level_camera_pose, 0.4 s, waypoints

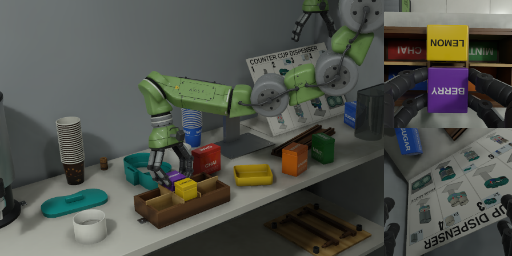R 446 395 1989, 0 100 0, -99 0 -13, 126, tips 18 -74 147, 18 74 147, -18 74 147, -18 -74 147. L -76 638 1313, 15 96 -22, -82 0 -57, 42, tips 19 29 146, 18 -29 146, -18 -29 146, -18 29 146. Base. Camera 718, -1 35 94, 100 4 0
R611599747500600500401500487126t500500500i500500500m500500500r500500500 L481660578515596478418500443042t500500500i500500500m500500500r500500500 B500500500

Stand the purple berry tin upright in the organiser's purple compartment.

L481655578515596478418500443048t500503500i500496500m500496500r500504500
